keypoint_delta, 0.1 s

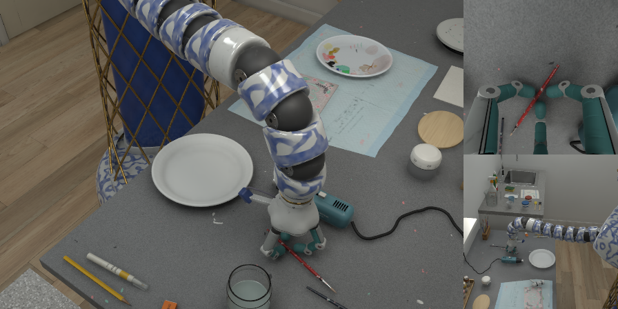R 114 781 549, 0 100 1, 77 0 63, 21, tips 0 -19 133, 16 9 132, -16 9 132. Camera 782, 1 70 72, 100 -1 0

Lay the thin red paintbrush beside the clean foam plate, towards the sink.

R501503501500500498500499498t500500500i500500500m500500500
